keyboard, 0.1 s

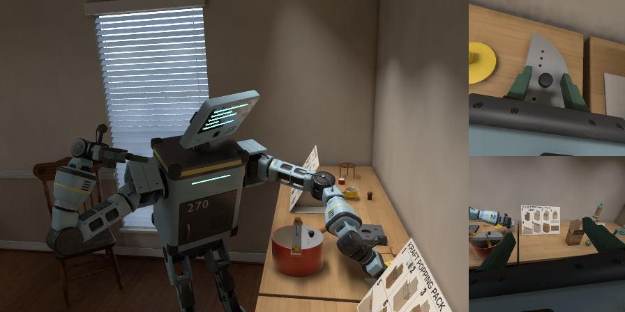R -343 313 1162, 91 7 -42, -37 -35 -86, 110. L 526 805 1151, 74 65 -15, -20 -1 -98, 48. Base. Camera 838, -1 27 96, 100 5 0

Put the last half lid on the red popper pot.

-
